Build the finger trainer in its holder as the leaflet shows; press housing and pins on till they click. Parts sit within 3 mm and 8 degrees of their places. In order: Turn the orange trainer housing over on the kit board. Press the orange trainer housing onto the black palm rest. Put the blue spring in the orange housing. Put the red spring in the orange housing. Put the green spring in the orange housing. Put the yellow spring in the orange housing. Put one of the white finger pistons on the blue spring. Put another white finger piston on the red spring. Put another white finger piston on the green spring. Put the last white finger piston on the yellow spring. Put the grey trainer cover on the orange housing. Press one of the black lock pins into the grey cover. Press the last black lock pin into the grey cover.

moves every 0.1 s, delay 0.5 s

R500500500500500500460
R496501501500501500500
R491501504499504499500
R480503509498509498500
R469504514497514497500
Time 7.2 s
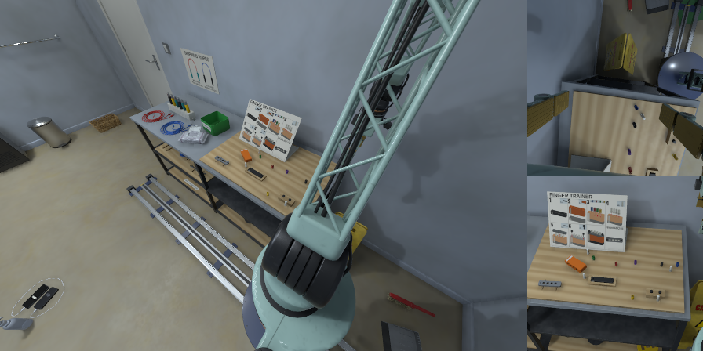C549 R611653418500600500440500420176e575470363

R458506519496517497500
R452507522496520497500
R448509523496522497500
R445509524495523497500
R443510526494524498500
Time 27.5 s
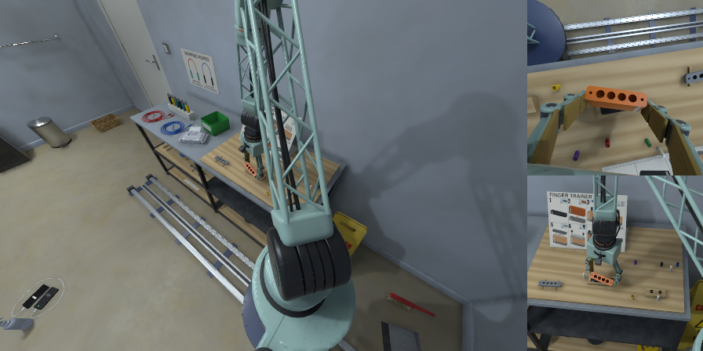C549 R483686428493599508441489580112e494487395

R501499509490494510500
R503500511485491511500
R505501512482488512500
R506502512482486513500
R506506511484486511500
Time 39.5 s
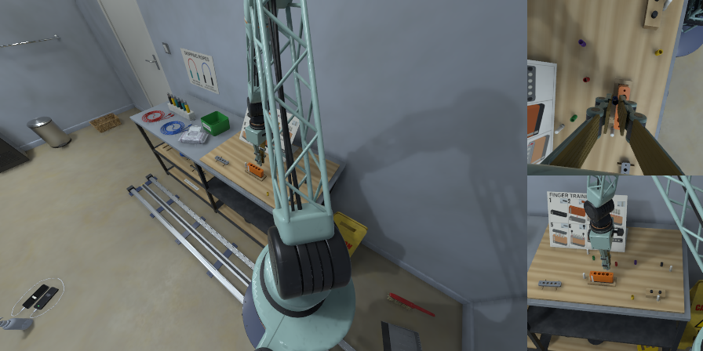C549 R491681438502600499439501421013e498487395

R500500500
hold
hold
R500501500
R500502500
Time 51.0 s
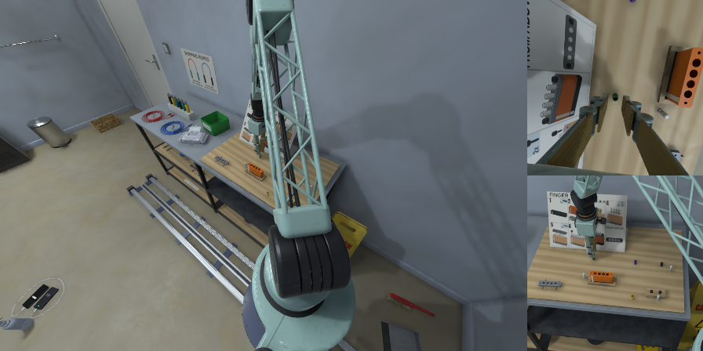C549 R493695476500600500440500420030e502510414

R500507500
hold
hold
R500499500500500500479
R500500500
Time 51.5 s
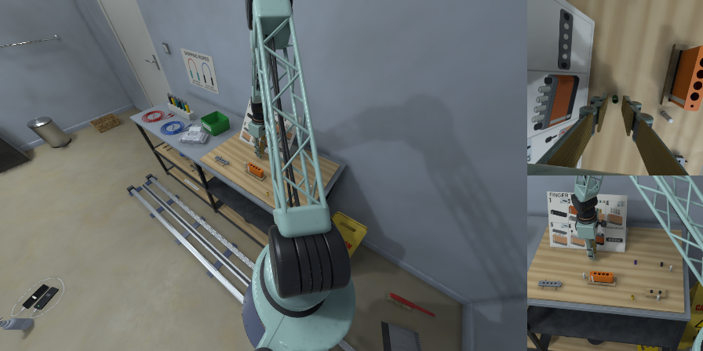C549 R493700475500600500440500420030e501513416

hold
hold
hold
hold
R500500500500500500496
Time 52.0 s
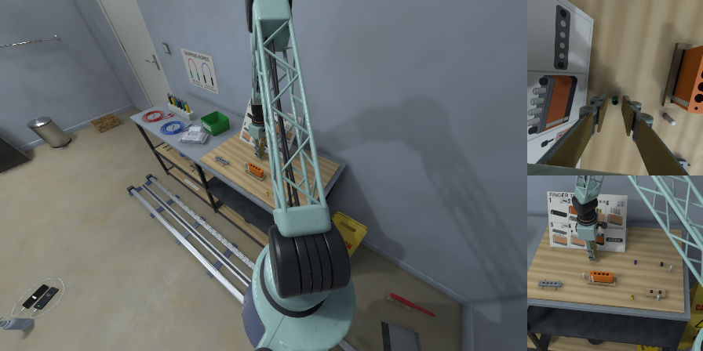C549 R493701475500600500440500420030e501514417

R500500500500500500504
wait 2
R500496500
R500490499
R499482493
R498477485
R496474473
R495473463
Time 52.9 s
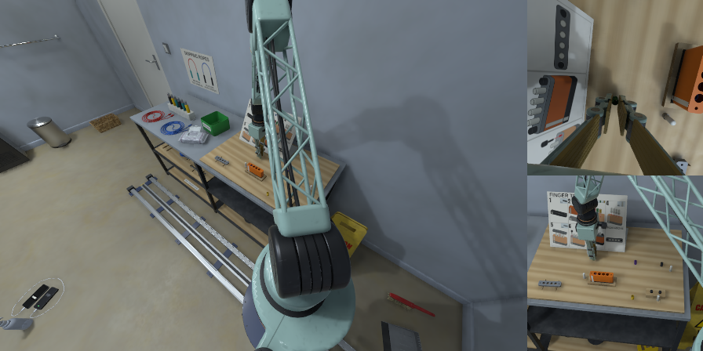C549 R493701475500600500440500420013e501514417

R494475452
R493478446
R493482445
R494487450
R496494461
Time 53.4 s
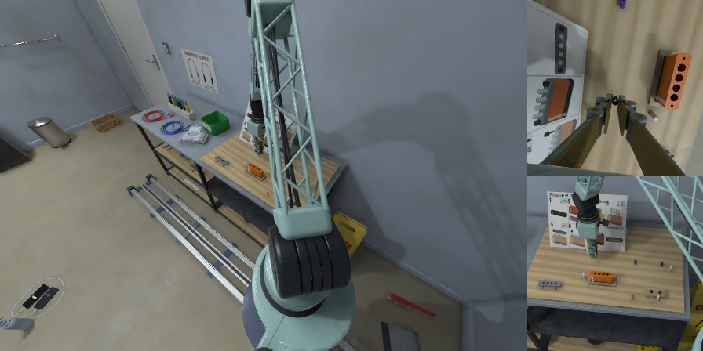C549 R492691468500600501440501420013e501505411

R496500472
R498505484
R499507494
R500505499
hold
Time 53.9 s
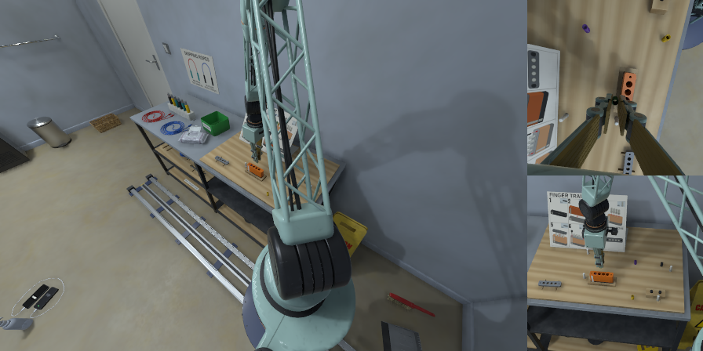C549 R489681442500600503440502420013e498489397

hold
R500501500
R500503500
R500506500
R500509500
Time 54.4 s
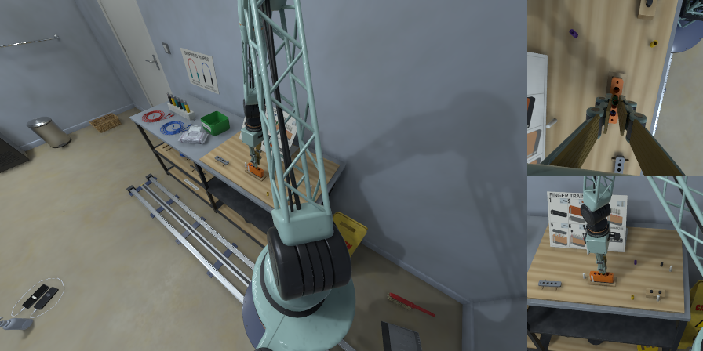C549 R488683436500600500440500420013e496488395

R500512500
R500513500
R500511500
R500508500
hold
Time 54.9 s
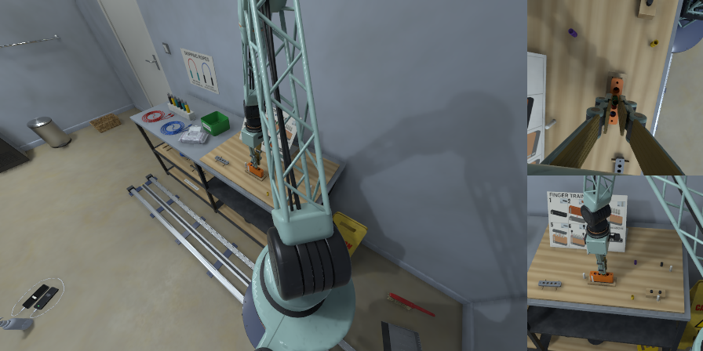C549 R488685436500600500440500420013e496489396

hold
hold
hold
R500500500500500500517
hold
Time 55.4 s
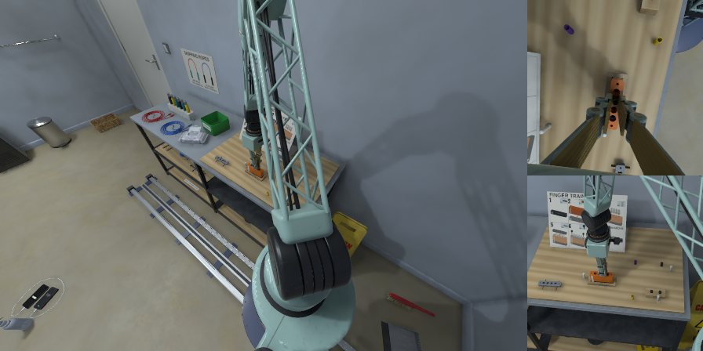C549 R488690436500600500440500420013e495493400

hold
hold
hold
R500497500
R500493500
R500490500
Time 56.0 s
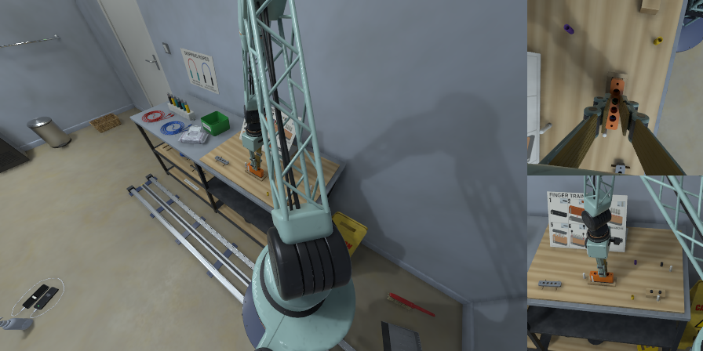C549 R488690436500600500440500420026e495493400

R500490500
R500492500
R500494500
R500497500
hold
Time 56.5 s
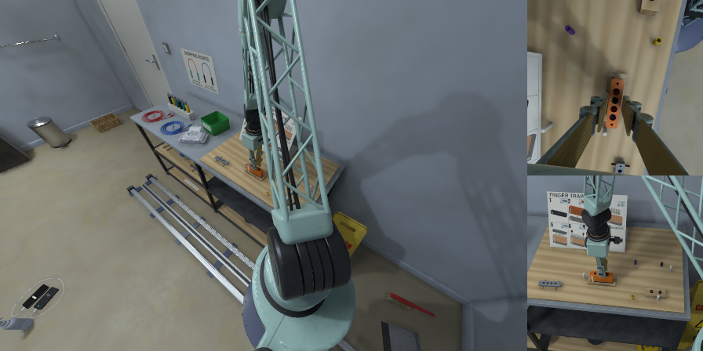C549 R488688436500600500440500420030e496492399

hold
B499500500
B492500500
B479500500
B463500500
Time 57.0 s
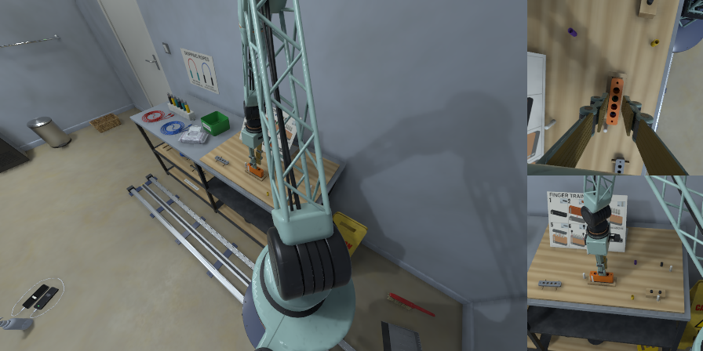C549 R488685436500600500440500420030e496489397

B451500500
B444500500
B444501500
B448501500
B459500500
B472500500
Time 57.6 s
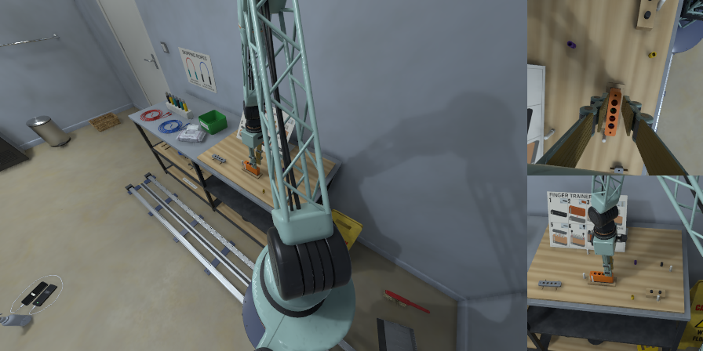C549 R488685436501600499439500420030e494489398

hold
hold
hold
hold
hold
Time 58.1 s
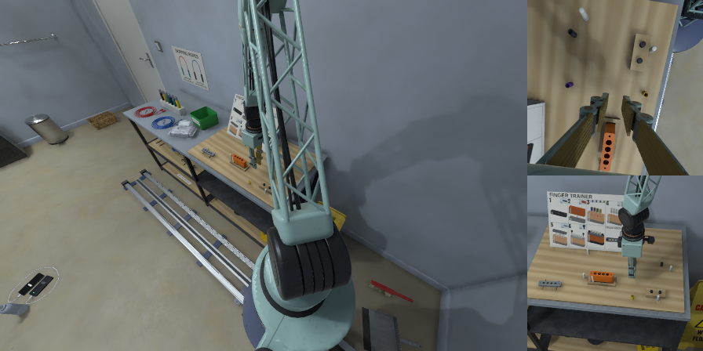C549 R488685436500600500440500420030e494489398

hold
hold
hold
R500497500
R499494498
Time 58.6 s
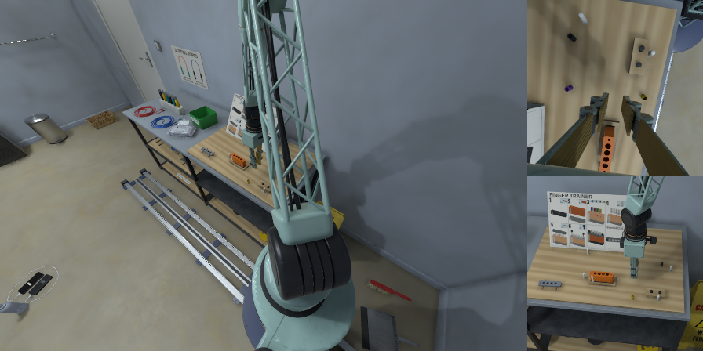C549 R488685436500600500440500420030e496489397

R495495493
R490500487
R484509479
R480517473
R479523471
R481523474
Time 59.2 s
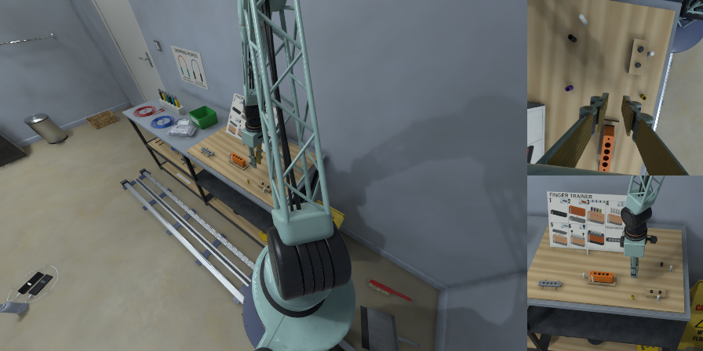C549 R487683436500600500440500420030e496488396

R486517481
R491511488
R496504495
hold
R500500500
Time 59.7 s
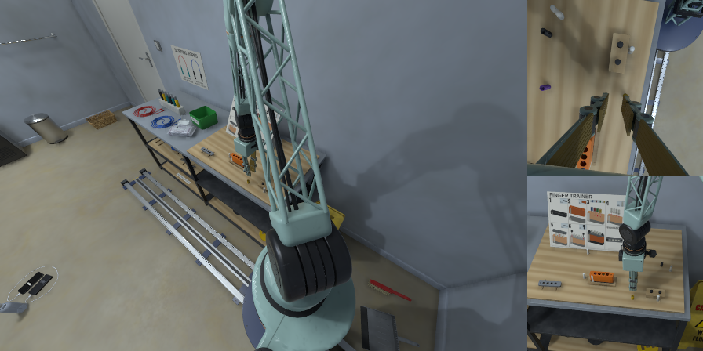C549 R479691424501600500439501420030e488491396

hold
hold
hold
R500503500
R500507500
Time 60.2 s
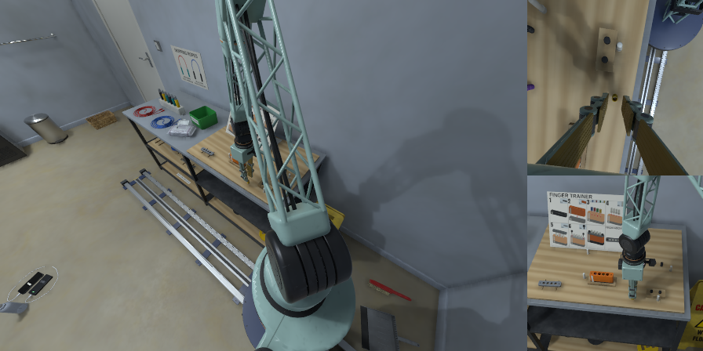C549 R475694419500600500440500420030e482494398

R499513501
R499515501
R500513500
R500508500
R500504500
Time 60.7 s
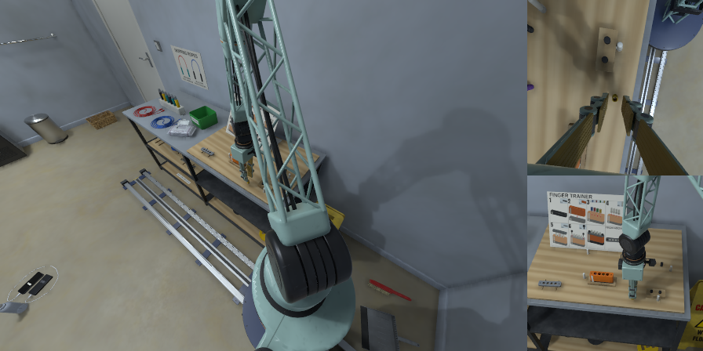C549 R476695419500600500440500420030e482494398

hold
hold
R500500500500500500479
hold
hold
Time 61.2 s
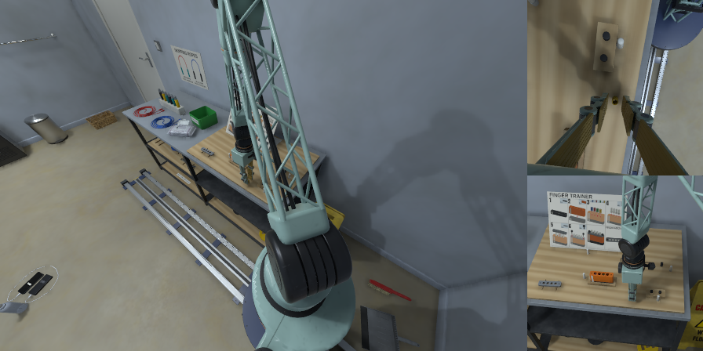C549 R475701419500600500440500420030e481500402

hold
hold
hold
hold
R500500500500500500496
R500500500500500500504
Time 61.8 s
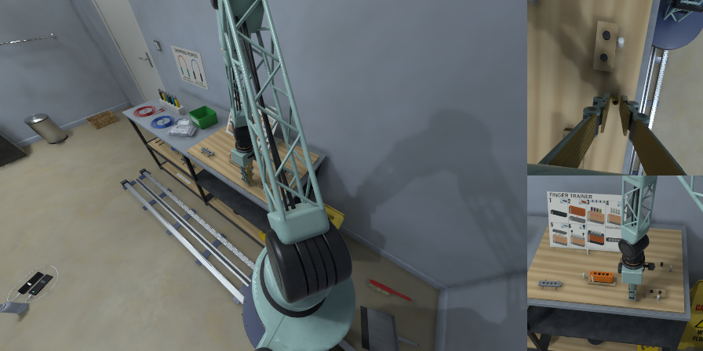C549 R475701420500600500440500420015e481500402

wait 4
R500496500
R500490500
R499481503
R497475509
R493471521
R489472532
R484475544
R481480551
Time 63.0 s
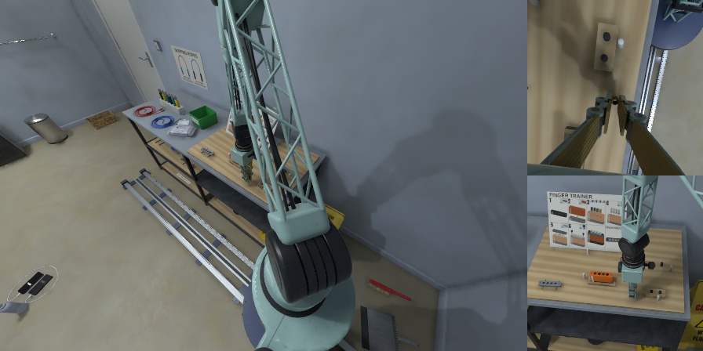C549 R475699419500600500440500420013e481499401

R481485553
R482489550
R486496540
R490501528
R494506516
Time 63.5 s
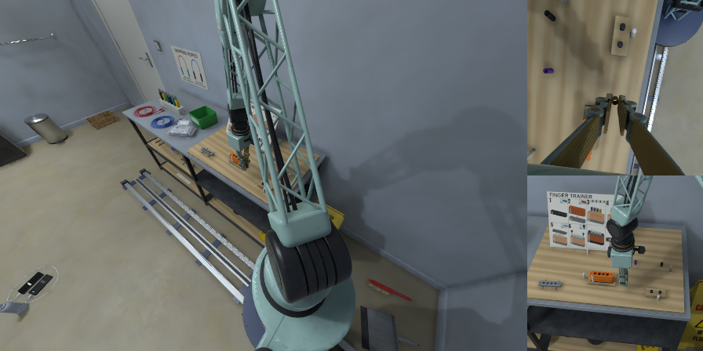C549 R470685434500600499440499420013e483490395

R497506507
R499505501
R500502500
hold
hold
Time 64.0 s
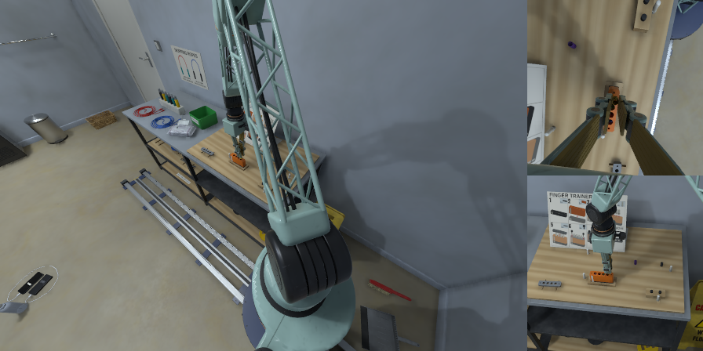C549 R463682455501600498440499420013e482495398

hold
R500501500
R500503500
R500506500
R500509500
R500512500
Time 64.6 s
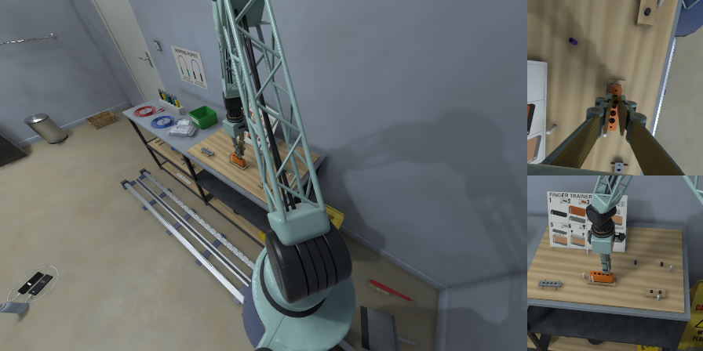C549 R462683456500600500440500420013e481496399

R500513500
R500511500
R500508500
hold
hold
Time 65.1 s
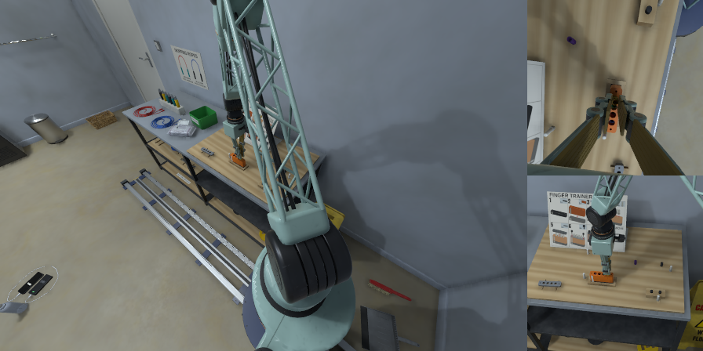C549 R462686455500600500440500420013e481498401

hold
hold
R500500500500500500517
hold
hold
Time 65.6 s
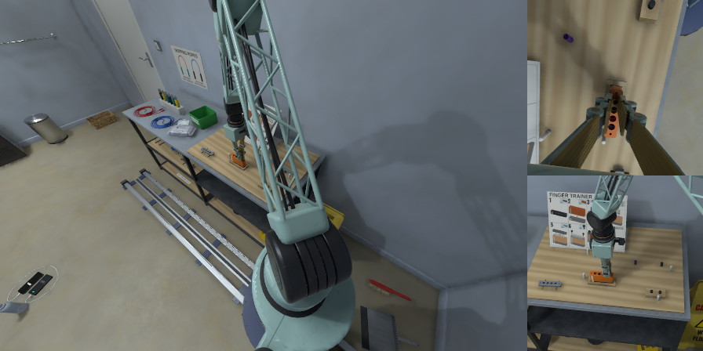C549 R462690455500600500440500420013e480501403

hold
hold
R500496500
R499491501
R495485505
R489483510500500500497
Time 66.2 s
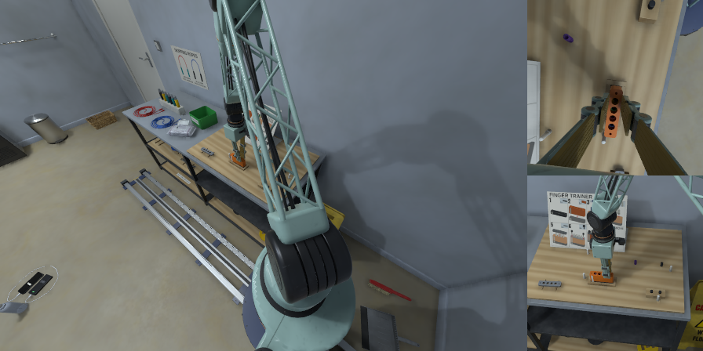C549 R462690455500600500440500420030e480501403

R480484519
R471487527
R465494534
R463502535
R468511530
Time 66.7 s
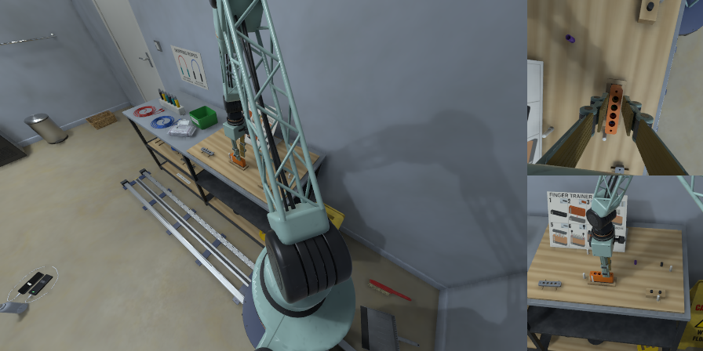C549 R462687456500600500440500420030e480499401

R477519522
R488523513
R495524505
R499519501
R500513500
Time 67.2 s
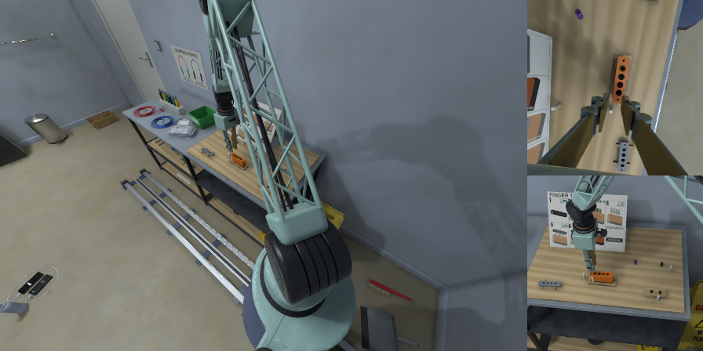C549 R447681470501600499440500420027e473504403

R500506500
hold
hold
hold
R500504500
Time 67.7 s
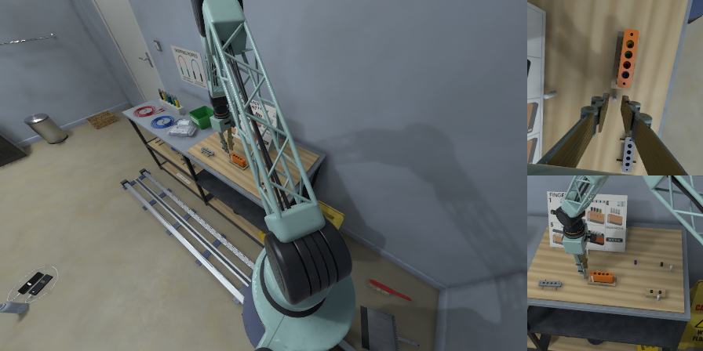C549 R440692476501600499440500420027e468515409

R500509500
R500517500
R501520500
R500518500
R500511500
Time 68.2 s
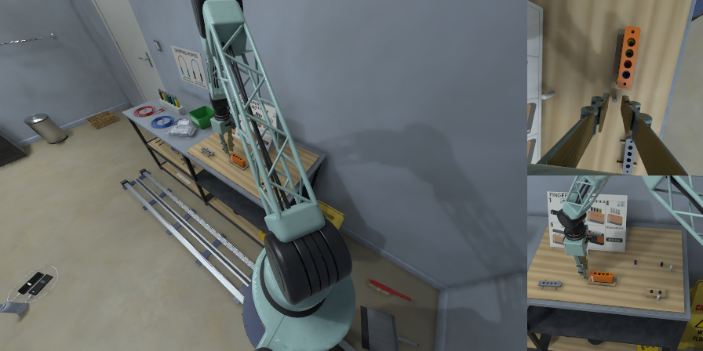C549 R440693476500600500440500420027e468516409

R500505500
R500502500
hold
R500500500500500500473
hold
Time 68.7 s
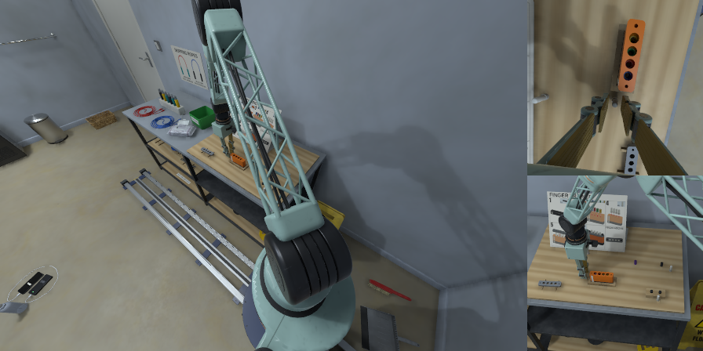C549 R441701476500600500439500420027e467521412

hold
hold
hold
hold
hold
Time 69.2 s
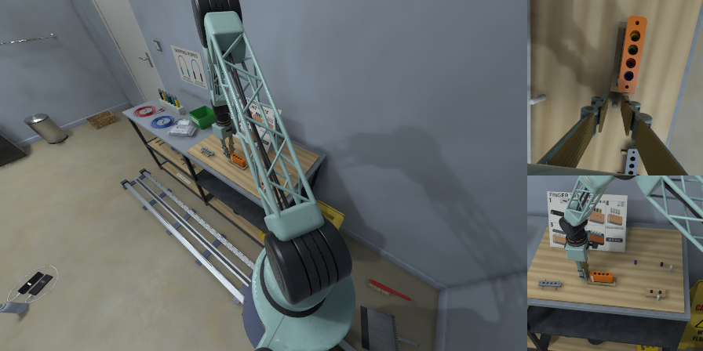C549 R441702476500600500440500420027e467522412

hold
R500496500
R500490500
R500479500
R500470499
R501462499
R503460497
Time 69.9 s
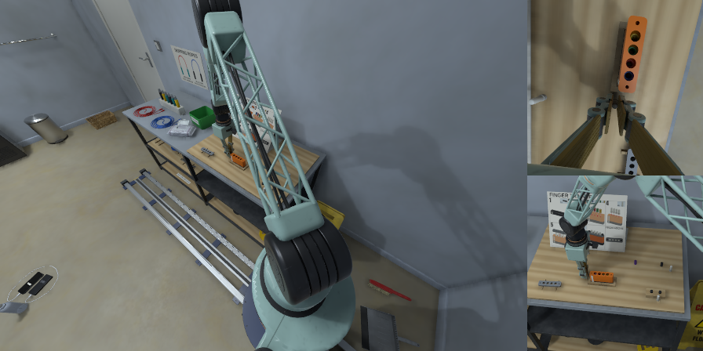C549 R441702476500600500440500420010e467522412

R509468490
R514481483
R519496478
R521505476
R517508480
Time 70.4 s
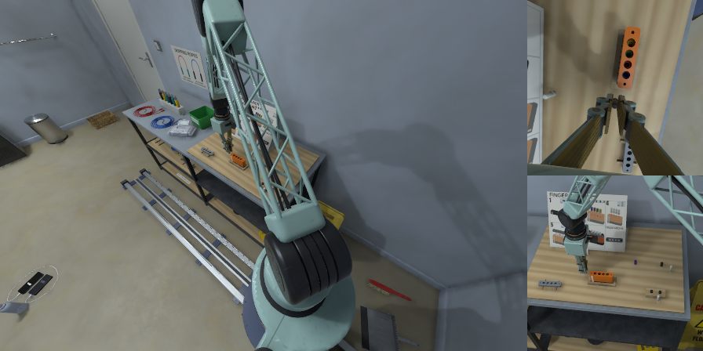C549 R441690476500600501440501420010e469513408

R511507486
R505504494
R502501498
hold
R500500500
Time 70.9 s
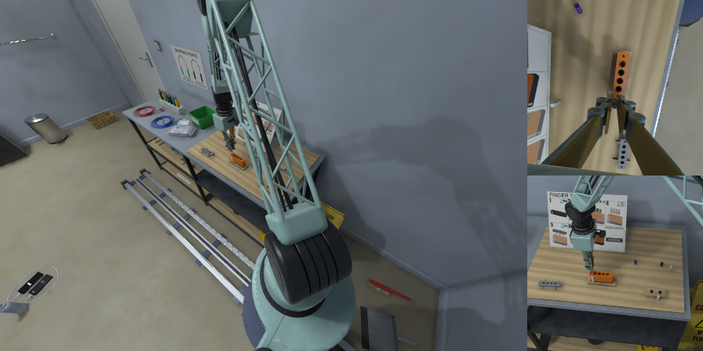C549 R448682468499600501440501420010e474503402

hold
hold
hold
R500500501
hold
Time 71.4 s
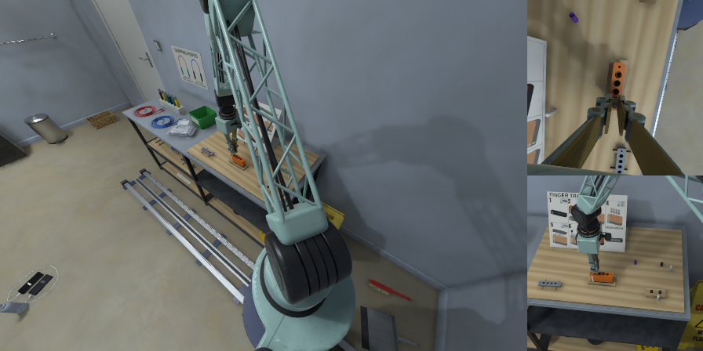C549 R451684464500600500439500420010e475502402

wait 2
R500501500
R500502500
R500504500
R500505500
R500507500
R500508499
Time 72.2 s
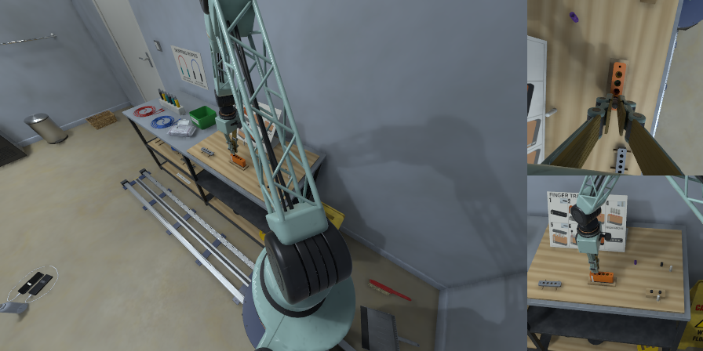C549 R451684464500600500439500420010e475502402

R500507500
R499505500
hold
R500501500
hold
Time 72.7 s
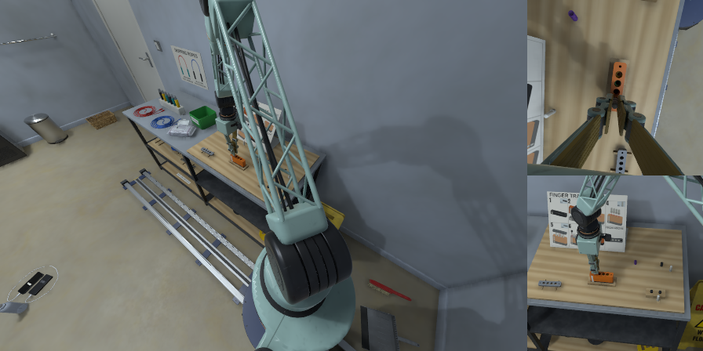C549 R451686464500600500440500420010e475504403

hold
R500500500500500500517
hold
hold
hold
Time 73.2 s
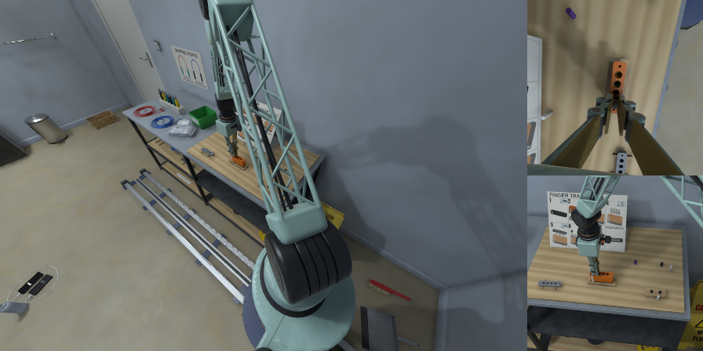C549 R451689464500600500440500420010e474505404

R500499500
R500495500
R500489500
R500479500
R500472501500501500500
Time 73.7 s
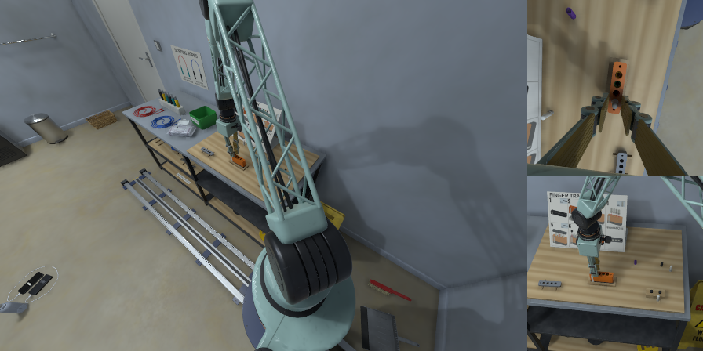C549 R451689464500600500440500420027e474505404

R501470505500505500500
R503474511499510500500
R505487519499518500500
R505498525499524500500
R506509530500528500500
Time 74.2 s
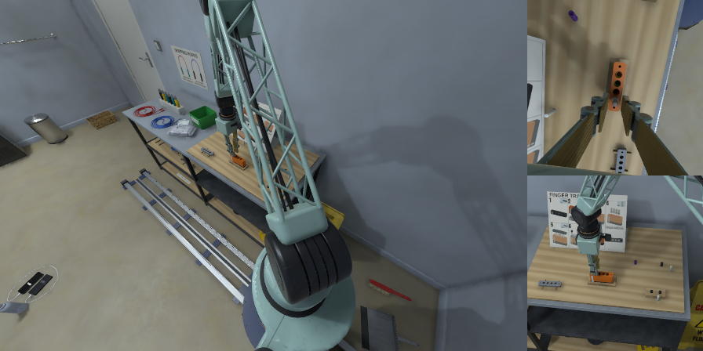C549 R451684464500600500440500420027e475502402

R507513532500531500500
R508515533500532500500
R507514533501532500500
R507515533502531500500
R508514533502531500500
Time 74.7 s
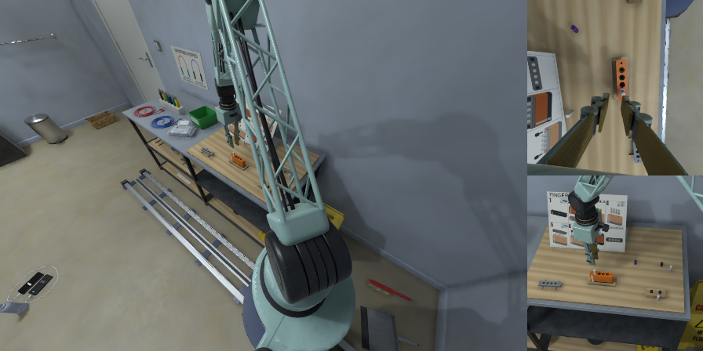C549 R452674471500600500423500437027e478499400

R508514534502532500500
R507515533502532500500
R507515532502531500500
R507515531502529500500
R506515527501525500500
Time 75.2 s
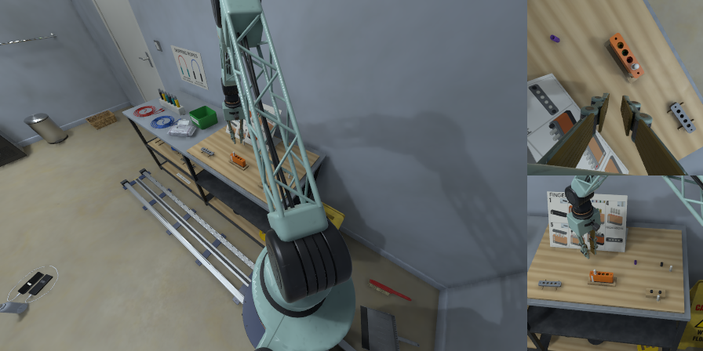C549 R456681488500600499401500488027e481511411

R504514521502520500500
R503512513502512500500
R501508506502506500500
R500504503
hold
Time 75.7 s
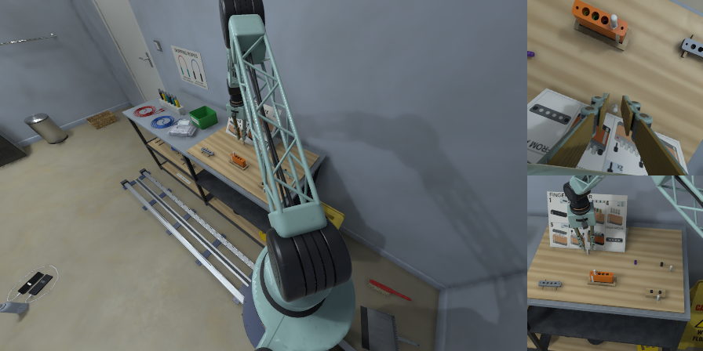C549 R460688504500600499409501542027e483525420

hold
hold
hold
hold
R500499499
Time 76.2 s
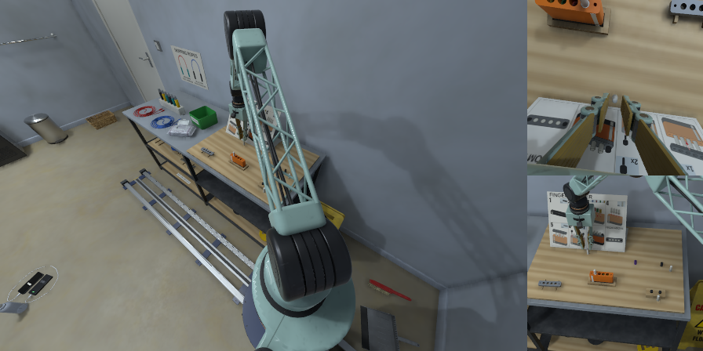C549 R461693511500600499420501560027e484533424

hold
hold
hold
R500504501
R500509501
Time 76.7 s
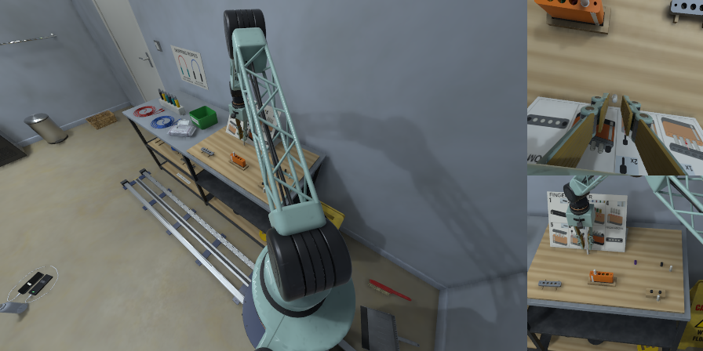C549 R461693511500600500420500560027e484532424

R500517500
R500521499
R500519500
R500512500
R500504500
hold
